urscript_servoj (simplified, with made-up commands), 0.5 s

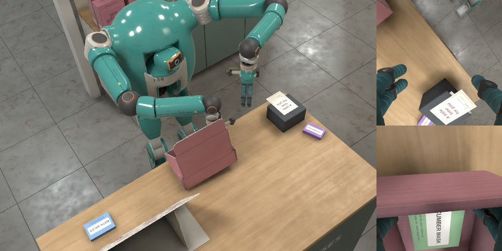R joints 91 22 -68 68 74 -88 62, 549 24 57, 17 0 -99, 99 2 17, 101, tips 0 -60 146, 12 58 147, -12 58 147. L joints 94 70 -69 107 102 -93 23, 437 220 168, 0 0 -100, -81 58 0, 92, tips 0 56 145, 12 -54 147, -12 -54 147. Torso joints 482. Base. Camera 1451 -442 1459, -59 23 -77, 45 89 -8
right: servoj([1.5845, 0.3764, -1.1807, 1.1851, 1.2923, -1.5273, 1.0862])
right: rq_move(52)
right: set_thumb([0.000, -0.060, 0.146])
right: set_index([0.012, 0.058, 0.147])
right: set_middle([-0.012, 0.058, 0.147])
left: servoj([1.6354, 1.2216, -1.1980, 1.8700, 1.7802, -1.6299, 0.4003])
left: rq_move(68)
left: set_thumb([0.000, 0.056, 0.145])
left: set_index([0.012, -0.054, 0.147])
left: set_middle([-0.012, -0.054, 0.147])
set_torso([0.482])
set_base([0.000, 0.000, 0.0000])

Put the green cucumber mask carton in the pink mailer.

right: servoj([1.5881, 0.6200, -1.0802, 1.4495, 1.3982, -1.6681, 1.1043])
right: rq_move(39)
right: set_thumb([0.000, -0.062, 0.145])
right: set_index([0.012, 0.062, 0.146])
right: set_middle([-0.012, 0.063, 0.146])
left: servoj([1.6328, 1.2188, -1.2001, 1.8676, 1.7790, -1.6289, 0.3993])
left: rq_move(67)
